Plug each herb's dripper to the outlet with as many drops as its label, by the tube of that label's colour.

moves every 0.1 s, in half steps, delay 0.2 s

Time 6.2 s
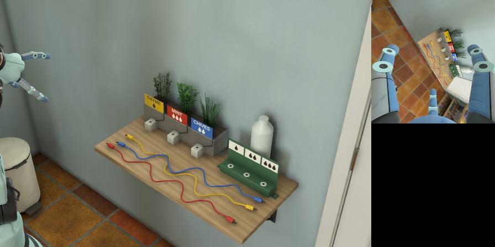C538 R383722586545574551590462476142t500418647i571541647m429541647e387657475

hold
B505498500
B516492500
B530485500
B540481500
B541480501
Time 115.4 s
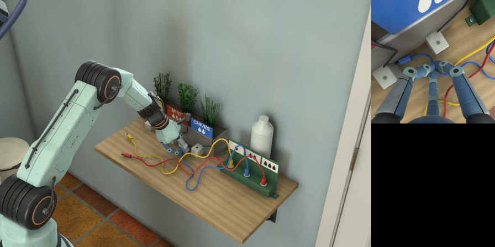C538 R497818612547588507480518404000t500495647i510505649m493504648e438702553

R470484479
R467486480
R468488482
R473492486
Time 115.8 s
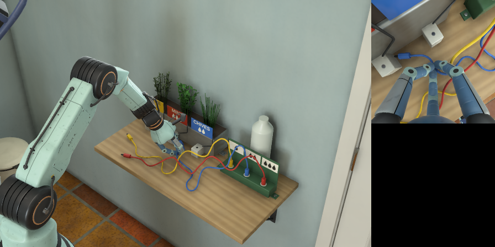C538 R491815608547588507480518404000t500495647i510505649m493504648e436696551

R480494491
R489496495
R496498498
hold
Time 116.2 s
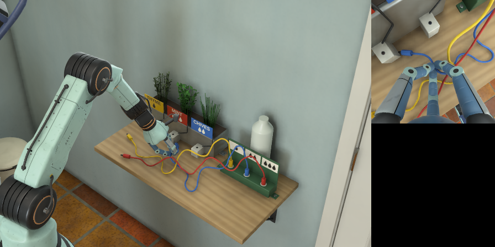C538 R486813605547588507480518404000t500495647i510504649m493504648e433692549

hold
R494498493498498499500
R488496488498494499500
R486496487499486497500
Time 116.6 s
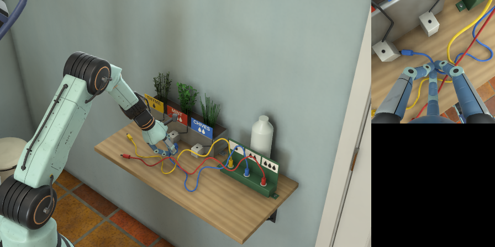C538 R485813605547588507480518404000t500495647i510504649m493504648e432692549

R489498491498478495500
R492498494498472495500
R492500494496472494500
R490500498497472492500
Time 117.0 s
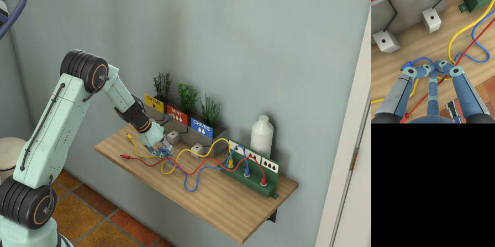C538 R482812603548587513495517402000t500495647i510505649m493504648e431688546

R490500504497470492500
R491504505496470494500
R493506506498472495500
R496506505499472493500
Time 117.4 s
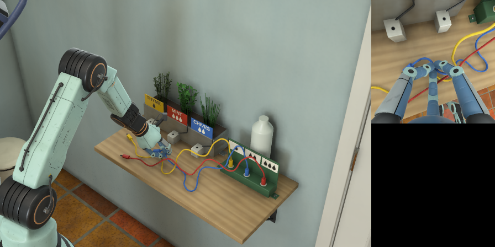C538 R480813603549585521518514403000t500495647i510505649m493504648e431687545

R496508505497472492500
R498510506498476495500
R498514506497480497500
R498516506499490497500
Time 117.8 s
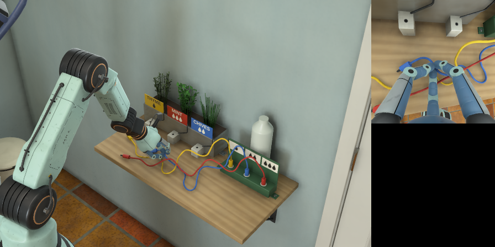C538 R479814605548583528536511407000t500495647i510505649m493504648e431687545

R498516506
hold
hold
R500500500
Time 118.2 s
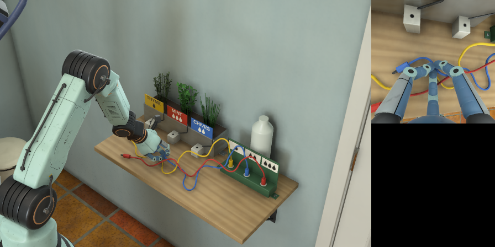C538 R479817606547583531542510410000t500495647i510505649m493504648e432689547

hold
hold
R500496500500506500500
R500492500500514500500
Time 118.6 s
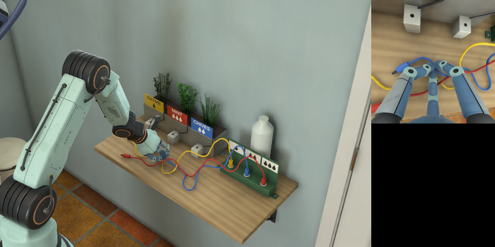C538 R479817606547582531542510410000t500495647i510505649m493504648e432689547

R499492502500522500500
R499494502500526500500
R499492502500528500500
R498492499500532500500
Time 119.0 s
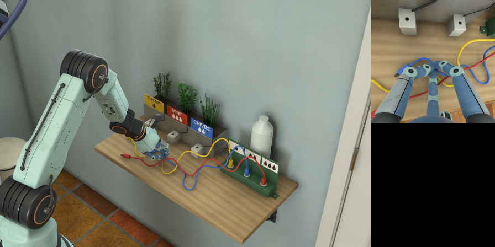C538 R479816606551582525531510405000t500495647i510505649m493504648e431689548

R497496501500532500500
R499500502500532500500
R500504500500530500500
R500506500500530500500
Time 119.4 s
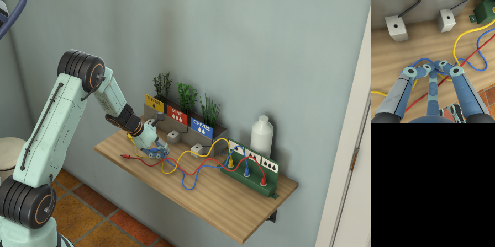C538 R479815606555582513508510401000t500495647i510504649m493504648e428691550

R500506500498526499500
R500508500498522499500
R499510502500516500500
R500512500500508500500
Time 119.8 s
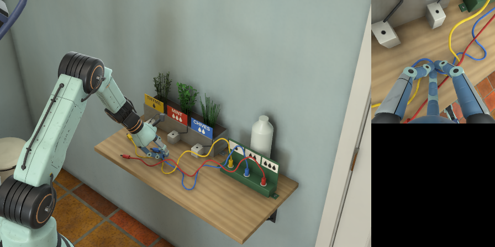C538 R479816605557582500487509401000t500495647i510504649m494504648e427694554

hold
hold
hold
R499492502502506501500
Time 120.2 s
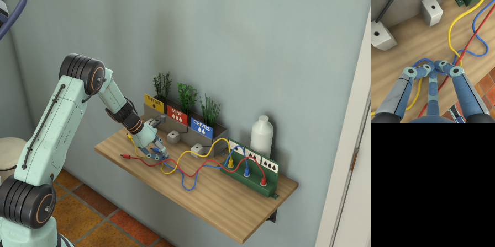C538 R479818605557582497482509402000t500495647i510504649m494504648e427697556

R499486502504512502500
R500484500504518502500
R500488500503522503500
R501488503505528504500
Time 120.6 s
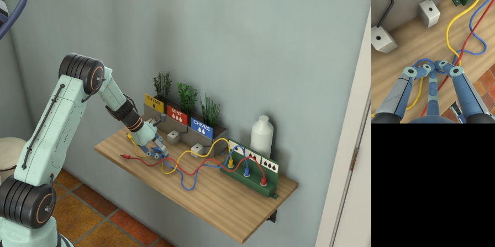C538 R478815605556583494474511404000t500495647i510504649m494504648e427696556

R500488500507532505500
R499490502507532503500
R497492503506530502500
R496500505505530504500
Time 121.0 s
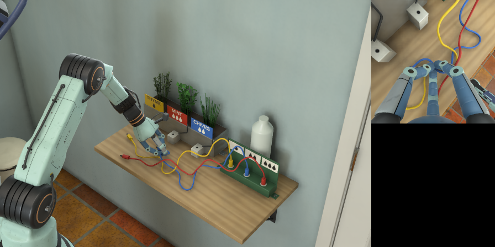C538 R478813605551585487455514412000t500495647i510504649m494504648e427697556

R496506505507530505500
R497514503506522502500
R497518501504514502500
R497520501502508501500
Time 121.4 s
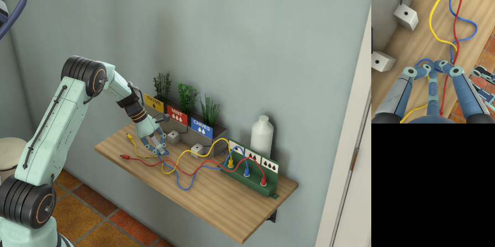C538 R477813606546587480436516424000t500495647i510504649m494504648e428700557

R499518502
R500512500
hold
hold
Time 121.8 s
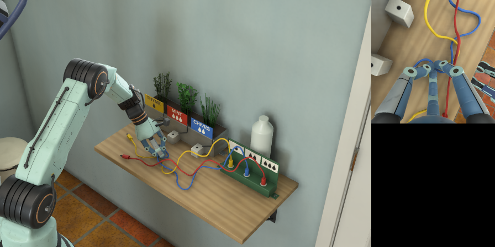C538 R477817606544587479433517428000t500495647i510504649m494504648e429703559

hold
hold
Rt500507496i485493491m512493492
Rt500496498i496499495m501500496
Rt500485500i507505497m490506498
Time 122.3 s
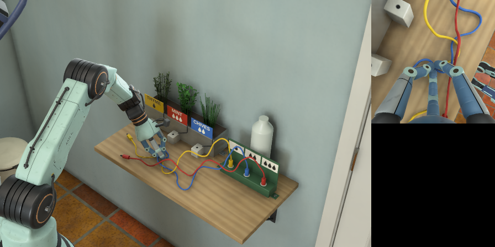C538 R477818606544587479433517428000t500495647i510504649m494504648e429703559

Rt500483500i510507498m487508499
Rt500483501i511508499m486509500
Rt500492500i507505500m492505501
Rt500498500i502502500
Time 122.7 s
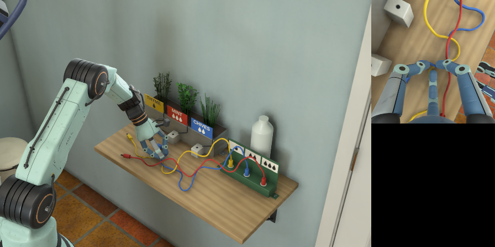C538 R477818606544587479433517428020t500481646i516509646m485509646e429703559

Rm500500501
hold
hold
hold
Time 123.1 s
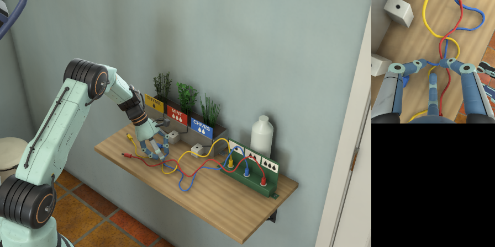C538 R477818606544587479433517428031t500476646i520512646m479512647e429703559

hold
R497492503
R491480507
R487470510502502505500
R488468512508504512500
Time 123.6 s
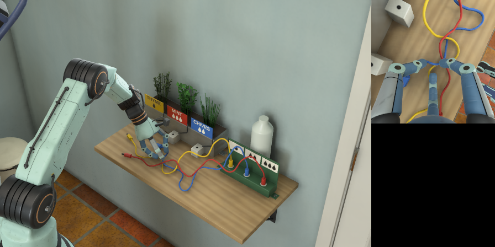C538 R476817607544587479433517428030t500476646i520512646m480512647e428703559

R496472516511506520500
R502478520515508526500
R507484525518510529500
R509492525520510530500
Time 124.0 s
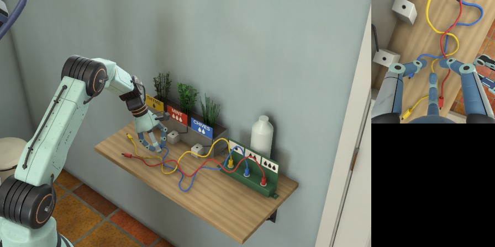C538 R474810610534593483429514431030t500476646i520512646m480512647e428699557

R510500524519510526500
R508504523518508523500
R507506520516506520500
R507508518513506516500
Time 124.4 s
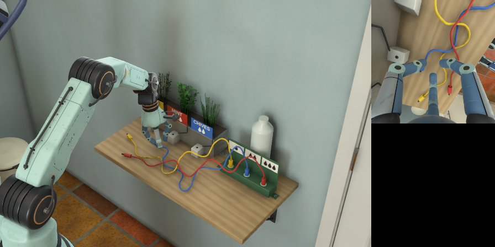C538 R476809616514599495422508439030t500476646i520512646m480512647e434698554

R505506515509504510500
hold
hold
R500502500498498499500
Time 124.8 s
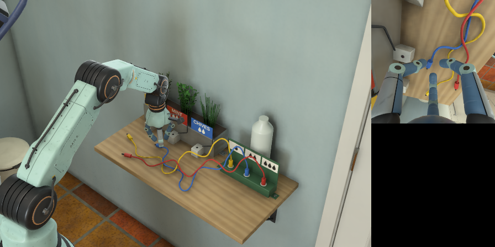C538 R476811619504600503419505442030t500476646i520512646m480512647e438701553

R498506506493494495500
R492510509488492488500
R489510511483488484500
R488512512481486483500
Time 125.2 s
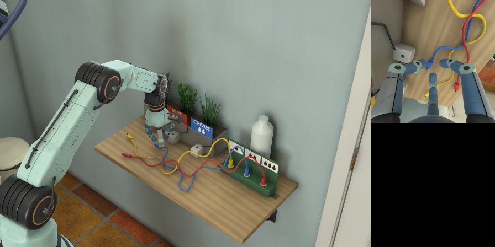C538 R476811620506600500421505439030t500476646i520512646m480512647e438702554

R490514513480484481500
R491516511482486481500
R494522508488490488500
R498528504
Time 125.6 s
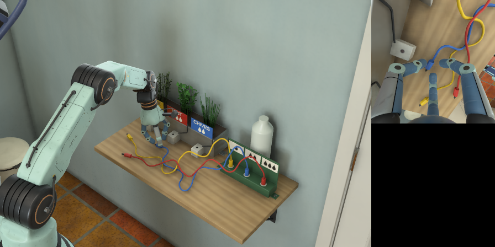C538 R474815622522597486429505429030t500476646i520512646m480512647e432710562

R503526499
R503518497
R501510498
hold
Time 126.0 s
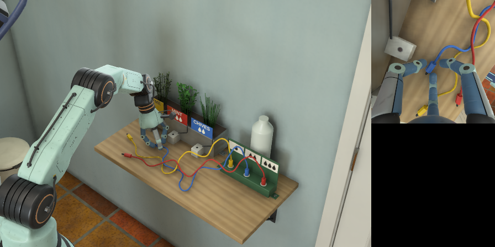C538 R474819623523596484431505428030t500476646i520512646m480512647e432713564

Rm499500500
hold
Rt500504500i496498500m504498500
hold
R502504501t500504500i496497500
Rt500504500i496497500m504498500
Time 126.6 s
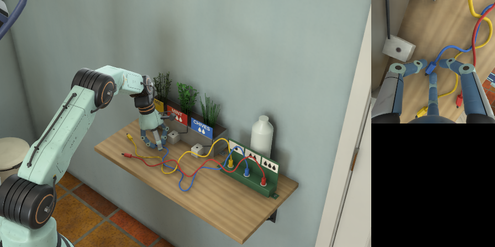C538 R474820622523596484431505428026t500478646i518511646m482510646e432714564

R500504500t500504500i496497500m503497500
Rt500499500i496498500m499500500
R501504498i498499500
Rt500504498i496498498m503498499
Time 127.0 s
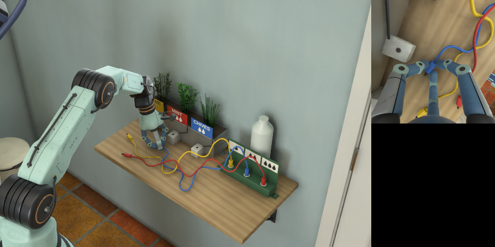C538 R474820623523596484431505428017t500482647i514508647m487508646e432714564

Rt500508497i493496495m507495497
Rt500509497i491495495m509495496
hold
R500496500t500508497i494494496m505495497
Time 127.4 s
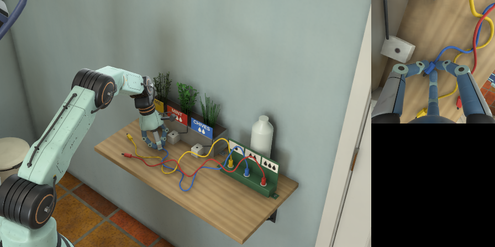C538 R474821622523596484431505428013t500482646i511508645m490507645e432714564

R500492500m503495498
R498486499
R498482499
R498474499i496493497
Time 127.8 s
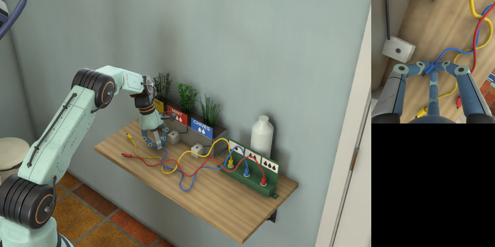C538 R474820622523596484431505428012t500482646i510508645m491507644e432714564

R496468498
R497462497
R498464495498500499500
R499476497
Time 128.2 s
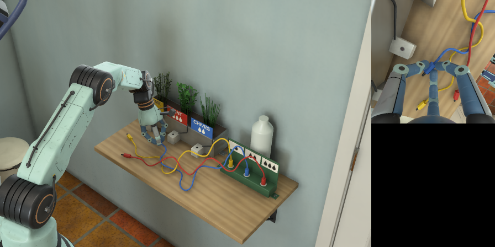C538 R474814622524596484431505428012t500482646i511507645m491507644e431710562

hold
hold
R500500500t500509496i497493497m502495498
R500500500502500501500t500508497i498493498m501496499
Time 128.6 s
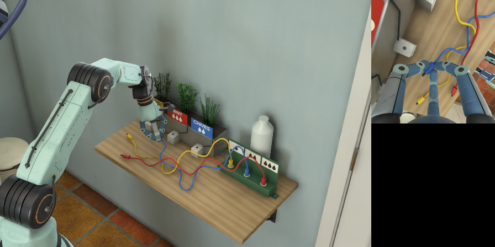C538 R473810622524596484431505428012t500482646i511507645m491507644e430707561

R503508499507500505500t500507497i499494499m500497500
R505516498512500512500i499495499m499497500
R505522498516500518500t500506498i496498498m502498499
R506524496519500521500
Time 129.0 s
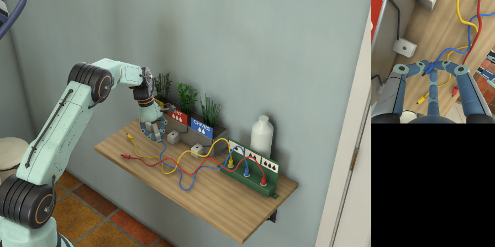C538 R474811622521597487431506428013t500482647i512506646m490507645e431707560

R506526496519500521500t500505498m502498499
R505526498518500519500
R503528499511500511500
R502526501
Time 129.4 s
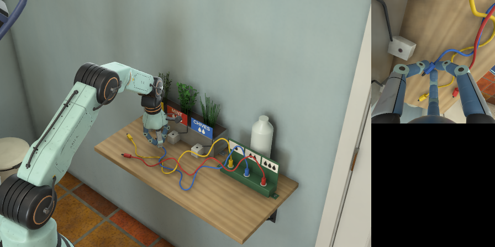C538 R475817621505600502430505429013t500483647i511507645m490507645e438705556

R500524500502500501500i497497499
R500518500m501497499
Ri499498500
R500510500
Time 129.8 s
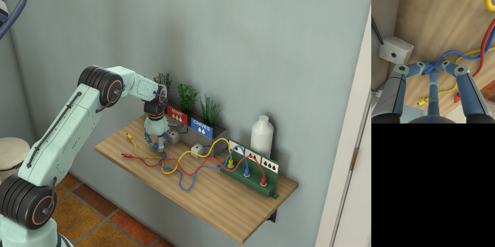C538 R475821621504600504429506429011t500483646i510507644m490507645e439707557

hold
R500510500
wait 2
R500508500t500507497i496496498m505496497
R500506500t500508497i495496498m506495497
hold
R500506500m506495497
R500502500
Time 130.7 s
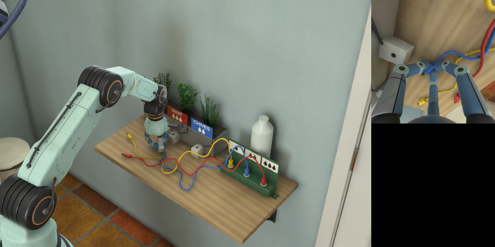C538 R475821621504600504429506429010t500483646i509506644m490507645e439707557

R500498500
R498492499
R499484497
R499474497t500508497i494495497
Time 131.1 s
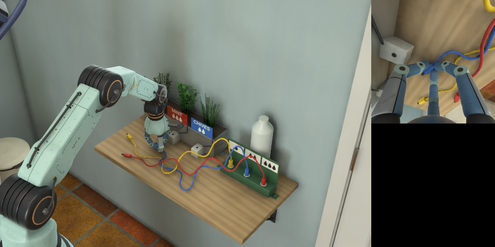C538 R475820621504600504429506429009t500483646i509506645m492507645e439707556

R497468497
R497462497
R497462497
R499476497
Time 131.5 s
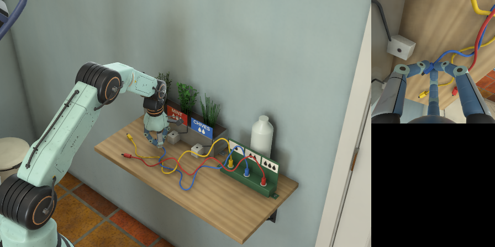C538 R474815621504600504430506429009t500483647i509506645m492507645e438704555

R498494499
hold
hold
hold
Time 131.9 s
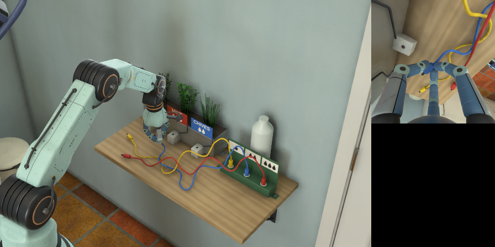C538 R474810620504600504430506429009t500483647i508506645m492507645e437700553

R503498499498500499500
R512490497488500493500t500511495i492494495m507494495
R522482494476500485500
R525480493467498480500
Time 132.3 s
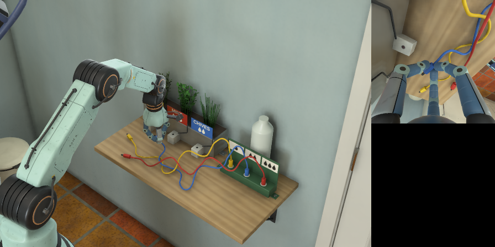C538 R474810620505600503430505429009t500483647i508506645m492507645e437700553

R522480494461494475500
R522484494459486469500m506495497
R522486494459478468500i494497497
R520488493463470469500t500499503i501501503m498501503
